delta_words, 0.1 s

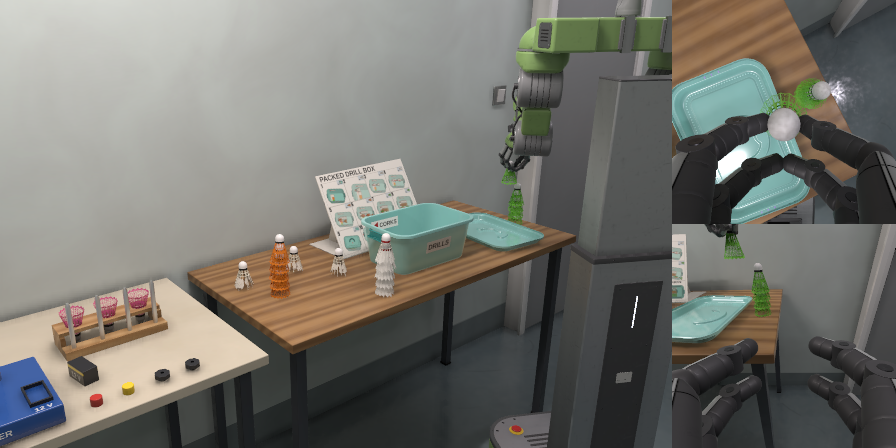R 1033 676 2066, -63 19 75, 77 0 64, 42, tips 18 -29 147, 18 29 147, -18 29 146, -18 -29 147. L 665 545 2270, -4 96 27, 99 0 15, 19, tips 18 17 146, 18 -18 146, -18 -7 142, -18 6 142. Base. Camera 791, 0 32 95, 100 1 0

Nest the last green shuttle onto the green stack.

R right 0t500500500i500500500m500499500r500500500 L right 20 down 4 away 19 tipaway 0 close 15t500489496i501516494m500504498r500497499
